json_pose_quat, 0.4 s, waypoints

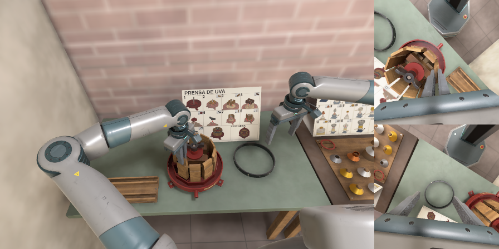R 546 -210 248, 0 0 -100, -24 97 0, 108. L 529 209 214, 0 0 -100, -73 69 0, 9. Base. Camera 30 228 925, 70 -7 -71, -15 -99 -5
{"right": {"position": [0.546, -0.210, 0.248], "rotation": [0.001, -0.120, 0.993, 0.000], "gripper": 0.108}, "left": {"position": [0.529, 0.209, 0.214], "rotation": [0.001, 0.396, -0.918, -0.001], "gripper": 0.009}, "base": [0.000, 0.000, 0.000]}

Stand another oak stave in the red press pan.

{"right": {"position": [0.547, -0.210, 0.249]}, "left": {"position": [0.529, 0.209, 0.206], "rotation": [-0.007, 0.392, -0.920, 0.000], "gripper": 0.000}}
